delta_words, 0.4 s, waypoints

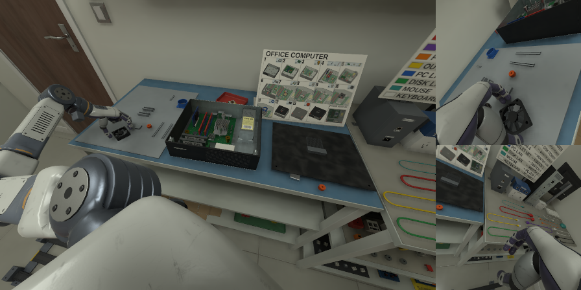R 454 320 -6, 0 100 0, 71 0 70, 37, tips 15 20 124, 24 73 125, 6 73 125, -10 40 66, -22 39 60. L -427 476 513, 0 100 0, -72 0 -70, 69, tips 15 -5 124, 24 -89 125, 6 -89 125, -10 -40 66, -21 -39 60. Base. Head 45 48. Camera 506, 0 74 67, 100 0 0

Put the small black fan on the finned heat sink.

R right 0 open 1t500500500i500500500m500500500r500500499l500500500 L down 10 tipaway 0 close 25t500487500i500514500m500512500r500500500l500500500 B500500500 E499500
